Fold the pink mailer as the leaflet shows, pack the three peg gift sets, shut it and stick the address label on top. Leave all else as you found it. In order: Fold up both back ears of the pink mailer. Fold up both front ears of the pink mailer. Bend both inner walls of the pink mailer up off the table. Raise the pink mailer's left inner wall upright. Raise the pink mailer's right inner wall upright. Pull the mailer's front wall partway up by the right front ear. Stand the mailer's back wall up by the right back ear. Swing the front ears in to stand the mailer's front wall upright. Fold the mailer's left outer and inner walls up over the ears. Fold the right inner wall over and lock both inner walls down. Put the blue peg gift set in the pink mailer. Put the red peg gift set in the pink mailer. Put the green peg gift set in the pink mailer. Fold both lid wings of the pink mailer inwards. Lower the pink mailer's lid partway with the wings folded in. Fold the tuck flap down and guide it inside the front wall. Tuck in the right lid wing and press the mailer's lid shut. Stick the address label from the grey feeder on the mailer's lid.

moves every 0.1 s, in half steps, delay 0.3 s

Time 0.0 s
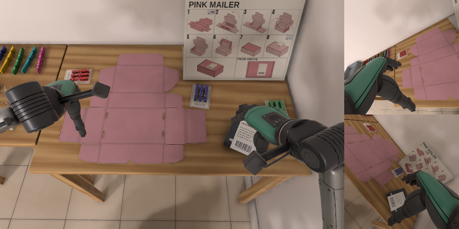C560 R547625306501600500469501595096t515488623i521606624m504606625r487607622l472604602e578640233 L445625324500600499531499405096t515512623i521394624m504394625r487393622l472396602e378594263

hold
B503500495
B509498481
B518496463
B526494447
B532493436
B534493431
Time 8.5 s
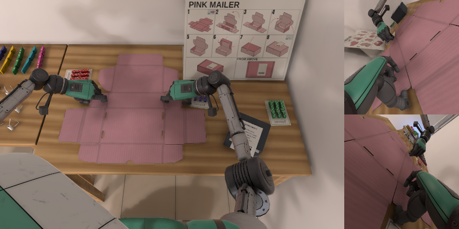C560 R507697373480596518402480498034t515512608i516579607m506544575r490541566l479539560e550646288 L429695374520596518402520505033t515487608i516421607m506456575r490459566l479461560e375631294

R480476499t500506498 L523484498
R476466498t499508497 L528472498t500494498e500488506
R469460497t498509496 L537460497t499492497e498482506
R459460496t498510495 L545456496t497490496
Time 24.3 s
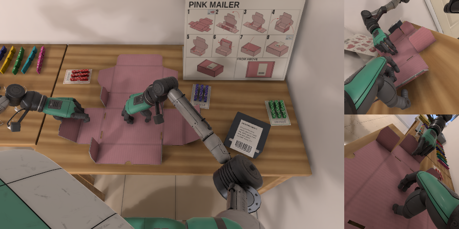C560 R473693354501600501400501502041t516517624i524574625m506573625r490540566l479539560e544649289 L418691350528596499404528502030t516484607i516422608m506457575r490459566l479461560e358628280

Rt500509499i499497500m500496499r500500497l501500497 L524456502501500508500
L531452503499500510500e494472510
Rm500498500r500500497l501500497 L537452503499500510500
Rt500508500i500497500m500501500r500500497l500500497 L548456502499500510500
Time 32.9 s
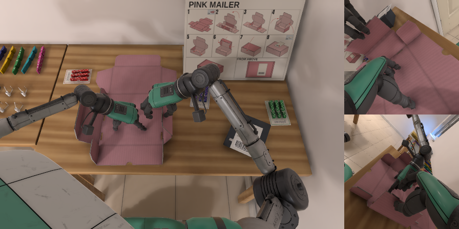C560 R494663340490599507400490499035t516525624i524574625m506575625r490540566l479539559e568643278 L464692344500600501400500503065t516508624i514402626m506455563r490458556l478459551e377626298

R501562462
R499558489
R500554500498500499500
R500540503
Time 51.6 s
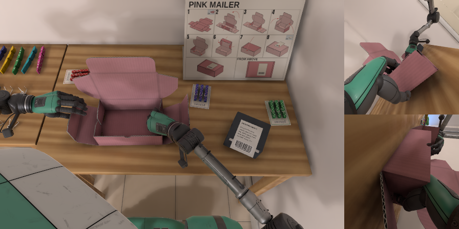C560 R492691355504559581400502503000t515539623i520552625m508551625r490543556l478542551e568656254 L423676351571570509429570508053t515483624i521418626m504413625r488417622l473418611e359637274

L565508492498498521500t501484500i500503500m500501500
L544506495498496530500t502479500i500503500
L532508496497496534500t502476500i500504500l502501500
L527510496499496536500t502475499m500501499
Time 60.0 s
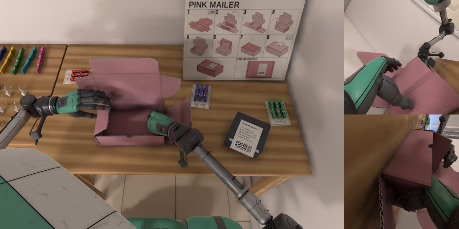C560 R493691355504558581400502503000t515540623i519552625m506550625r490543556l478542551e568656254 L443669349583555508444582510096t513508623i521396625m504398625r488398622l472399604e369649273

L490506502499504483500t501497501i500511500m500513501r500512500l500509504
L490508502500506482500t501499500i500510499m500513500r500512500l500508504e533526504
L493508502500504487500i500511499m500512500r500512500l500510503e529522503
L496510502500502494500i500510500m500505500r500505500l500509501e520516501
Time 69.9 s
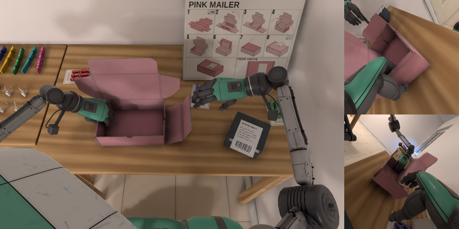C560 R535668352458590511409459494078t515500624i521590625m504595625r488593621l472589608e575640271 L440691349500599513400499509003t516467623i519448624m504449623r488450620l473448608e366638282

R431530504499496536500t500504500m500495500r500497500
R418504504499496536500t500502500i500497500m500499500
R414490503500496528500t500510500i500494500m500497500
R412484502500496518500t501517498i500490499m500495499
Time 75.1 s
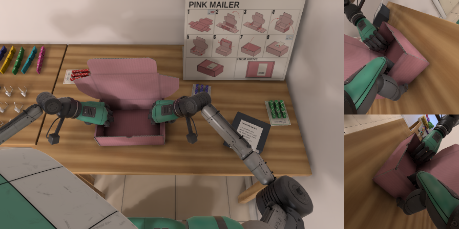C560 R496692351499594533400499498012t514537621i520564624m504564623r487565621l472567609e569646272 L439691349500594533400499505003t516467623i521449624m505449623r488450620l473448608e360637276

R501508498536500501500t504518493i499486496m501492497r500497500l500498500 L494510498537496497500
R501508498533500502500t504518493m501491497r501495498 L496510499534496497500i499512495m499508495r501506497
R501510498528500500500 L494510500528496498500
R503516500518498500500t502520492r501495498l500498500 L494514500518498497500
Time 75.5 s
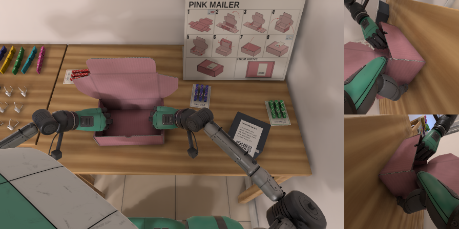C560 R496692351497584553400498498007t514539621i521561624m504562624r487562622l472563609e573646266 L439691349502585553400500502004t516467623i521449624m505449624r488449621l473448608e356637269

R503524503t502521492i500488496r500498499 L495522503
R505530504t503523490i500490496m500495499 L493528505
R503532503 L493530505t502476491m501504499r500502499
hold
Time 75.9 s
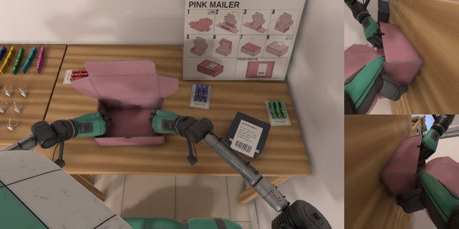C560 R496691351497576564400498498005t516538622i520558623m505559623r488559621l472561609e575646261 L439690349502576565400502501004t516468623i521450624m503449623r488449621l473448608e354638264

hold
hold
hold
R504530501t502521491i500492497r500499500 L495528503t502478491i499510495m501503497
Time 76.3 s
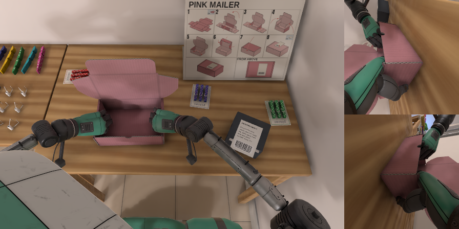C560 R496692351498578563400498499004t516539622i521557623m505558624r488559621l472560609e575647261 L439691349501578563400502500004t516468623i521450624m504449624r488449621l473448608e354638265

R504534501t502518493i500493498m500497499 L495532503t502481493i499508496m501503498r500502499
R504536501t501516494i500495498m500498499 L495534503t501483495i500507497m500502499
R504538501t501514494 L493536502t501485495i500506497l500499500
R504540501t501513495i499496498 L493538502t501486495m500502499
R504540501i499496499 Lt501486496i500505498m500501499
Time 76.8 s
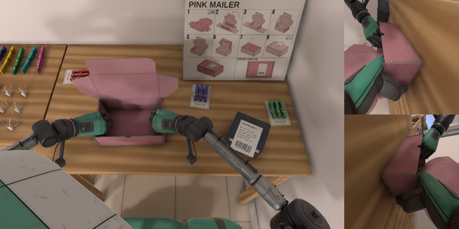C560 R496692351498578562400498499004t516539622i521558624m505558624r488559621l472560609e575647261 L439691349501578563400502500004t516469623i520450624m504449623r488449621l473448608e355638265

Rt501512496i500497499m499499499 Lt501487496i500505498r501501500
hold
Lt501487496l500499501
Rt502511496 Lt501488497
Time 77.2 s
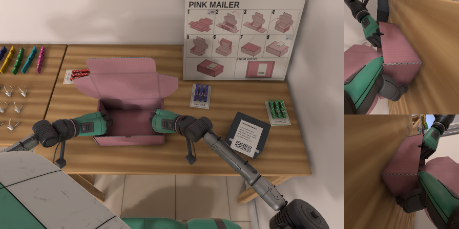C560 R496692351498578562400499499005t515538622i521558624m505559624r488559621l472560609e574647262 L439691349501578563400502499005t516469623i521450623m504449624r487449621l473447608e355638265

hold
Li500504499l500501500
hold
hold
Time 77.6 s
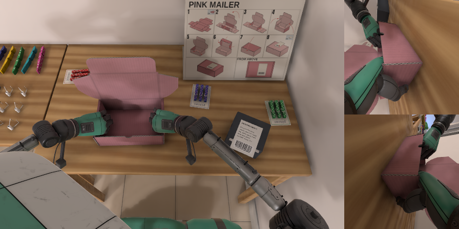C560 R496692351498578562400498500006t515538622i521558624m504559624r488559621l472560609e574647261 L439691349501578563400502499005t516470623i521450623m504449623r488449621l473446609e355638265

R504538501t501507498i500498500m500499500r500499500 Lt500492498i500502499
Rt500502500i500499500m500499500r500499500 L492538504t500498500i500501500m500501500r500501500
R504540501t500499500i500501500m500501500r500501500l500501500 Lt500501500i500499500m500499500r500499500l500499500
Rt500499500i500502500m500502500r500502500l500502500 Lt500501500i500498500m500498500r500498500l500497500
Rt500499499i500503500m500503500r500503500l500503500 L490538502t500501499i500496500m500497500r500497500l500496500
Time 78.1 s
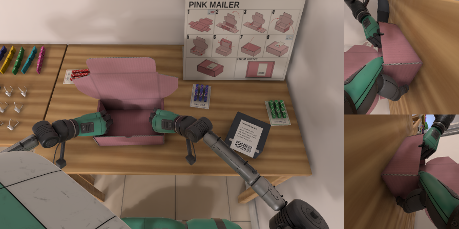C560 R496692351498578563400498499006t515538622i521558624m504559624r488559621l472560609e574647261 L439691349501577563400502499005t516470623i521450624m504449623r488449621l473447609e355638265

Rt500498499i500504500m500503500r500504500l500503500 L490538502t500502499i500495500m500496500r500496500l500496500
Rt500492500i500511501m500508500r500509500l500509500 Lt500506500i500487502m500490501r500492500l500494500
Rt500483501i500519502m500513501r500510500l501513501 L490536502t500511501i500478503m500488501r500481500l500483500
R507530501t500479502i500525502m500515502r500516501l500515500 L490528502t500515501i500469502m500484501r500477500l500482501
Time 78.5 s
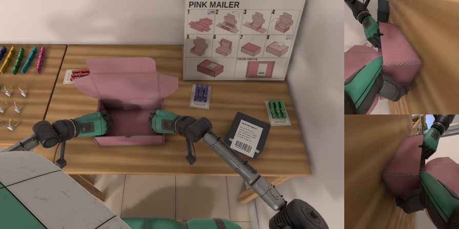C560 R496693351498578563400498499009t515535623i521558623m504560624r488561621l472562609e574647261 L440691349502577563400502500009t516472624i521450623m504447623r488447621l473445609e355638265

R507520501t500479501i500532499m500516501r500518501l501517500 L490520502t500517501i500463500m500483501r500482501l501481501
R506510500i500529498m500514501r500513501 L493510502t500514500i501464498m500480501r500484500l500483500
R506498500510496501500t500493500i500515498r500509500 L493498502508504499500t500508500i501471496m500484501r499489500
R504480498500496503500i500495501 L493480502500504497500t500502500i501497501m500490500
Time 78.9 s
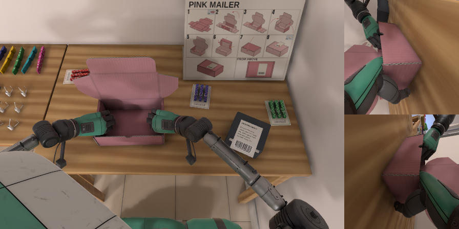C560 R496693351497578563400498499038t515521624i521573625m504573625r488572621l472575610e574647261 L439691349501578563400502499032t515482624i520435624m504435624r488430622l473430610e355638265

R500460497489496504500i500488502l500502500 L493460499488504495500t500499500i500510503l500496499
R495440496475494505500i500489502 L497442497475504492500i500515504
R497432495466494506500l500502500 L497434497465504492500
R501426496458494506500 L493430499458504491500
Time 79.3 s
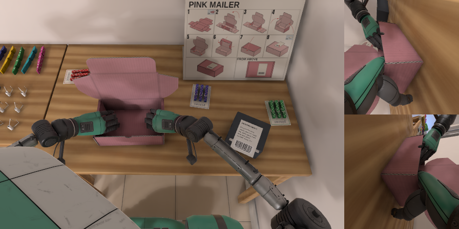C560 R496690351497579561400498498069t515507624i521595624m504586626r488587622l473587609e576645262 L438689349501579562400502500073t515495624i521401623m504414625r487414622l473413610e353636265

R508428496453494510500 L491428498452506488500
R510438498457494511500 L491438498457506489500
R510454498467496508500 L493452499467504490500
R504476498481498504500 L497476497481502494500
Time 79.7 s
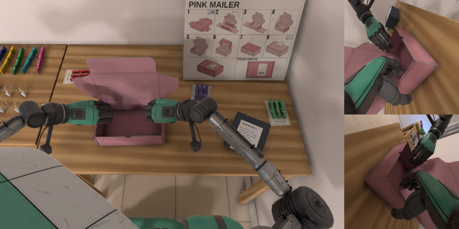C560 R495678350492590544400494496065t515507624i521587626m504587626r488587622l473589609e575642269 L438677348506590544400507501066t515494624i521413626m504413625r487413622l473410609e353631270

L498490499
R498500499 L501500498497500500500
hold
hold
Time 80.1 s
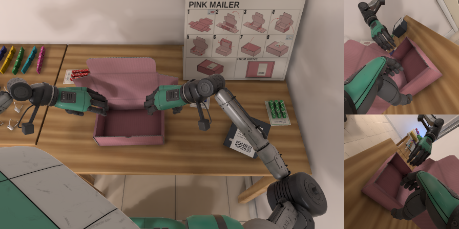C560 R497668349486597521401486496065t515507624i521587626m504587626r488587622l473589609e573639275 L436667347514597522401514502066t515494624i521413626m504413625r487413622l473410609e355629275

hold
hold
R501502498 L498502499
R503500497 L498502496
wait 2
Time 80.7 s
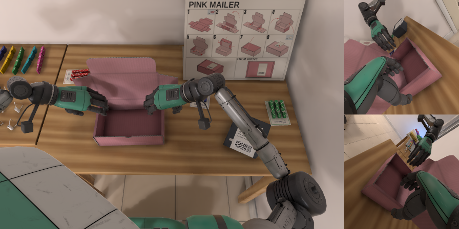C560 R496668348486597521401486496065t515507624i521587626m504587626r488587622l473589609e573639276 L437667347514597521401514502066t515494624i521413626m504413625r487413622l473410609e355629275

hold
L490508502494498508500
L482514503486498514500
L476518503482498519500
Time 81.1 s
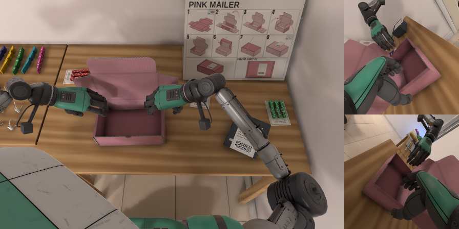C560 R497668348486597521401486496065t515507624i521587626m504587626r488587622l473589609e573639275 L436667346514597521401514502066t515494624i521413626m504413625r487413622l473410609e355629275

L475520505480498520500
L479526503483496517500
L486528501487498512500
L493528499
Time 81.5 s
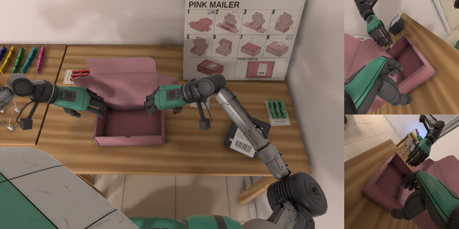C560 R497668348486597521401486496065t515507624i521587626m504587626r488587622l473589609e573639275 L433670347506599513400506500066t515494624i521413626m504413625r487413622l473410609e356629277

L497526500
L497526500
L500522500
L500514500
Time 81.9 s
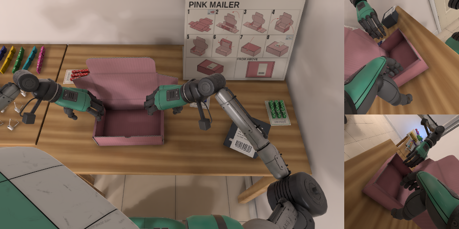C560 R497668348486597521401486496065t515507624i521587626m504587626r488587622l473589609e573639275 L430676347497600504400497499066t515494624i521413626m504413625r487413622l473410609e359630280

hold
hold
hold
hold
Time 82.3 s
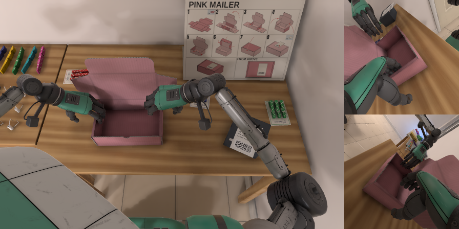C560 R497668348486597521401486496065t515507624i521587626m504587626r488587622l473589609e573639275 L429679347497600504400497498066t515494624i521413626m504413625r487413622l473410609e359631280

hold
L500498500
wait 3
L503486500494500500500
L503474500492502501500
L502468501
L496472499
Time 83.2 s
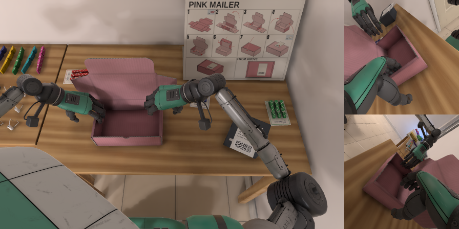C560 R497668348486597521401486496065t515507624i521587626m504587626r488587622l473589609e573639275 L429679347497600503400497498066t515494624i521413626m504413625r487413622l473410609e359631280

L487482500
R498500499 L482490500e488488495
L484498500
R500500500
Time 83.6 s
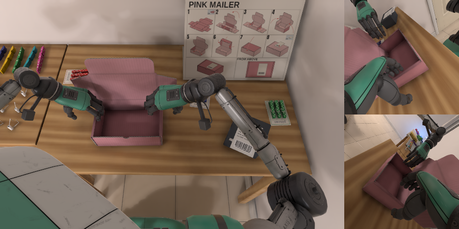C560 R497668348486597521401486496065t515507624i521587626m504587626r488587622l473589609e573639275 L429673347496600500400496499066t515494624i521413626m504413625r487413622l473410609e360629281

L500500500
hold
hold
L498496499
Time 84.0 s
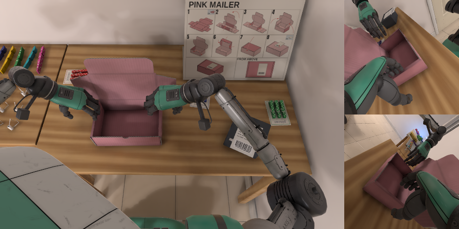C560 R497668348486597521401486496065t515507624i521587626m504587626r488587622l473589609e573639275 L427673347497600500400497499066t515494624i521413626m504413625r487413622l473410609e358628281

L497492500
L494492500
L494496500
L496502499
L498508499
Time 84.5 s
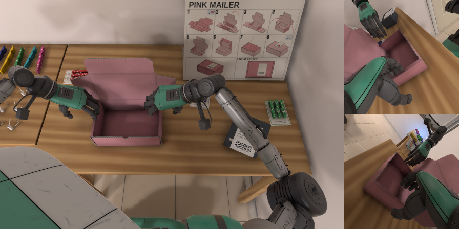C560 R497668348486597521401486496065t515507624i521587626m504587626r488587622l473589609e573639275 L426672347496600500400496499066t515494624i521413626m504413625r487413622l473410609e358627281

L500512500
L501514498
L500520500
L498526499
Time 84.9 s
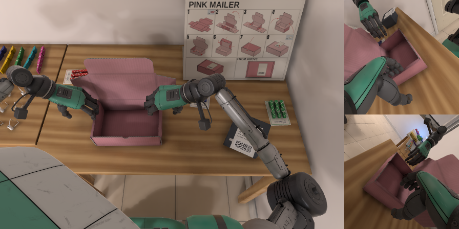C560 R497668348486597521401486496065t515507624i521587626m504587626r488587622l473589609e573639275 L426672347496600500400496499066t515494624i521413626m504413625r487413622l473410609e358628280

L498530499
L498532499
L497532500
Lm500499502
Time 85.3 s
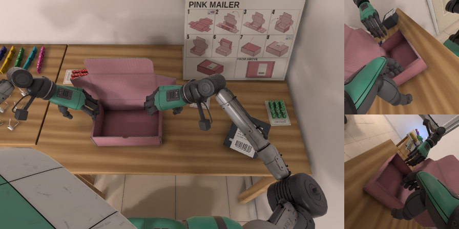C560 R497668348486597521401486496065t515507624i521587626m504587626r488587622l473589609e573639275 L426673347499600501400499499065t515494624i521414625m504413625r487413622l473410609e358628280

Li500499500m500499503
hold
L496528499m500498503
L498530499
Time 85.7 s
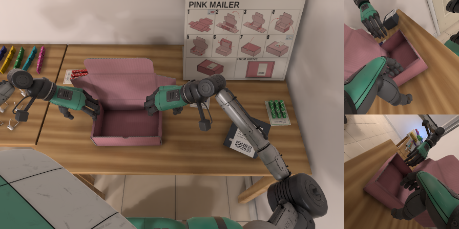C560 R497668348486597521401486496065t515507624i521587626m504587626r488587622l473589609e573639275 L427674347500600501400500500065t515494624i521414625m504414624r487413622l473410609e358629280

L501532498m500498504
L501534498i499498500m500497504
L501536498
Li499496500m499494504
L498536499i499495500m499493504
Li500497500m499491505
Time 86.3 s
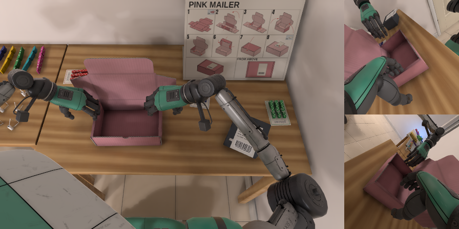C560 R497668348486597521401486496065t515507624i521587626m504587626r488587622l473589609e573639275 L427674347500600502400500499062t515494624i521416625m504416624r487413622l473410609e358629280

Li501500500m499489505
Li501502500m499488505
L493522499m499486506
L491508498m498485506
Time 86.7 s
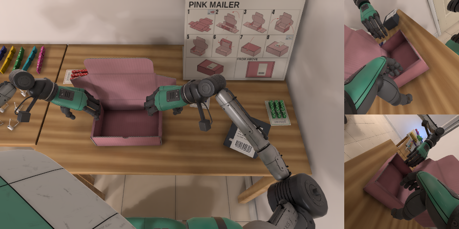C560 R497668348486597521401486496065t515507624i521587626m504587626r488587622l473589609e573639275 L428674347501600502400501499063t515494624i521411625m505419623r487413622l473410609e358629280

L491494498
L493484499m498487502
L487468500m499489500
L482456500m501503498
L484468497m501509497
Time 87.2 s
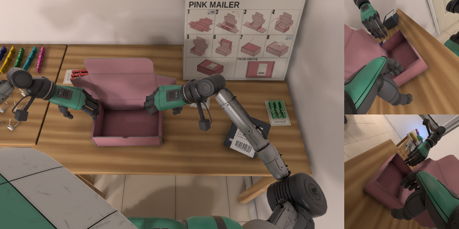C560 R497668348486597521401486496065t515507624i521587626m504587626r488587622l473589609e573639275 L426672347499600501400499499065t515494624i521413625m504413628r487413622l473410609e358628280

L491488498
Lm501505498
hold
hold
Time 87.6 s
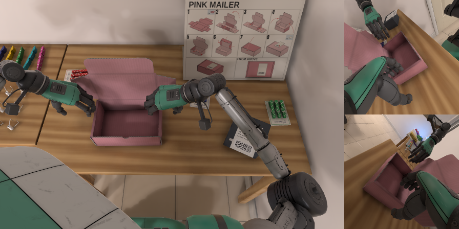C560 R497668348486597521401486496065t515507624i521587626m504587626r488587622l473589609e573639275 L423666347497600500400497499068t515494624i521413625m503408627r487413622l473410609e357626280

hold
Li500499500
Lt500504501i500494501m500497501r500506499l500502500
Lt500511501i501489501m501491501r501528490l502519501
Lt500516499i502484499m501485500r502545466l505542488
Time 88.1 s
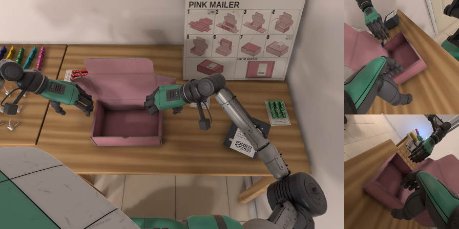C560 R497668348486597521401486496065t515507624i521587626m504587626r488587622l473589609e573639275 L423666347496600500400496499066t515494624i521413625m504413625r487413622l473410609e357626280

Lt500514498i502490499m502484500r503539450l506548465
Li502492498m501489499r502519456l503530453
Li501497499l501510464
Ll500499485
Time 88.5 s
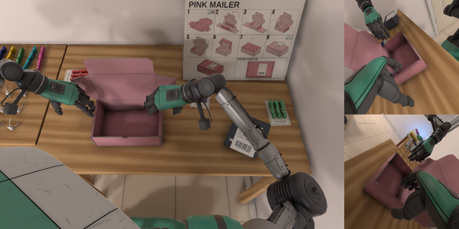C560 R497668348486597521401486496065t515507624i521587626m504587626r488587622l473589609e573639275 L423666347496600500400496499091t515506625i523399626m505402626r489450601l476442605e357626280

Lr500500498l501500497
Rt500499500i500501500 Ll501500498
Rt500495501i501506501m501503500r500494499l500499500
Rt500489501i502509501m501510501r500472489l502481501
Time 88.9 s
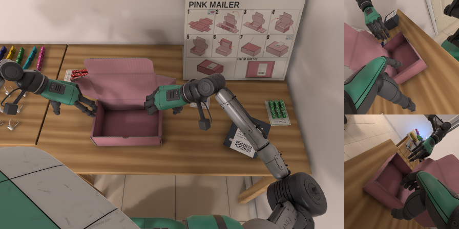C560 R497668348486597521401486496065t515507624i521587626m504587626r488587622l473589609e573639275 L423666347496600500400496499096t515512623i524396625m506394625r490460567l479462563e357626280

Rt500484499i502515499m502516500r502455466l506456487 Ll500500499
Rt501486498i502510499m502516499r502461450l506451462 Ll500500499
Ri501509498r502481456l503471452 L500498500
Rm501505499l501492466 Ll500499499
Rl500502487
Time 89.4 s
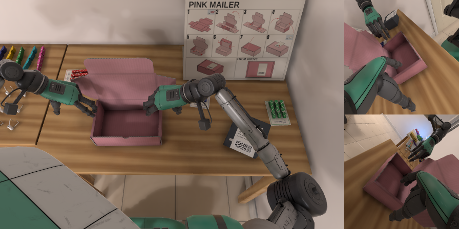C560 R497668348486597521401486496095t515492624i523602625m505601626r489544591l478546597e573639275 L423666347496600500400496499096t515512623i524396625m506394625r490460566l479462561e357626280

Rl501500497
Rl501500498
hold
Rt499505501i500499500m500498500l500501497 Lt500499500i500501500m500502500
R517500499498500499500t499507501i500495501m500494500 L485498496500492500500t500496501i500504500m500506500
R539500497500504497500 L462496489500480500500t500496501i500504500
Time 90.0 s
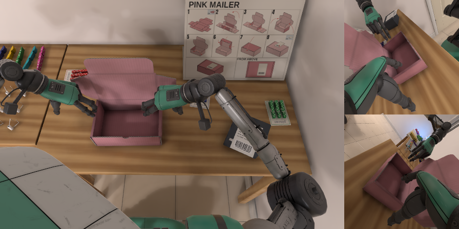C560 R497668348486597521401486496096t516488623i524606624m506606625r490540566l479538562e573639275 L423666347496600500400496499096t515512623i524396625m506394625r490460566l479461560e357626280

R573500494500506494500i500495500m500494500e538474467 L436494485501464498500t500494501i500500499m500506500
R600502493500510494500t500505501i500497501m500498501r500500499 L418494488501450498500
R612508516500512494500t501500500i500498500m500498500 L422494515501440498500
R603522548499514492500 L439500550500436497500i501493498
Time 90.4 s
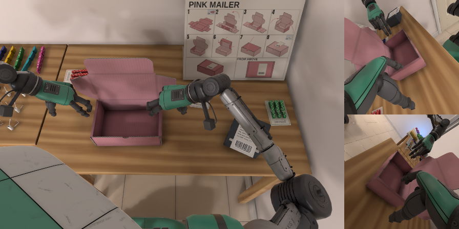C560 R504668348488597521401488498090t515495624i523600625m506600625r490540566l478539560e577637272 L416665345497600500401497486090t515508624i523405627m506400625r490460566l479461560e351623274

R579534586498514490500t500498500 L462506588500434497500t500495501i500494499m500503501r500500499l500500499e507500516
R552542609498512490500 L475512613501434498500t499500500m500500501l501500500
R530542620499512492500 L489514624503434500500t500501500i500499499m500499500
R520540619502512491500 L495518627503434500500i500502499
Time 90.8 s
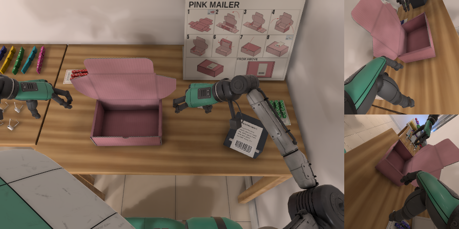C560 R524671353494597521400493506087t515496624i523598626m506598625r490540566l478539560e581633268 L404665351498600499413498450087t515504624i523403627m506402625r490460566l479461560e347620266

R514534601501510493500 L502526625503434500500t500497501i500499500m500502500
R511528577502506494500 L509534623503432500500t500501500i500497500m500499500
R505516546501504496500 L517544616503434500500t500501500i500501500m501500500
R500506521 L522552613503436500500t500502499i501501499
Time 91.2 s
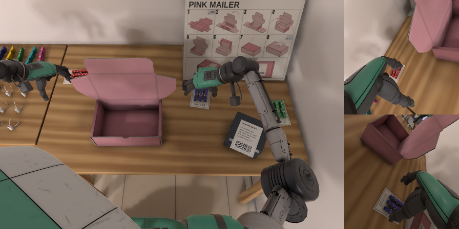C560 R531681378501598520401498515088t515495625i523598625m506598625r490540566l478539560e566635287 L401669378499600499450499414088t515504625i523401626m506402625r490460566l479461560e357625281

L522548592503446500500
L518538568503458503500i500500499
L510520540503474503500i500501500m499500500
L506508518
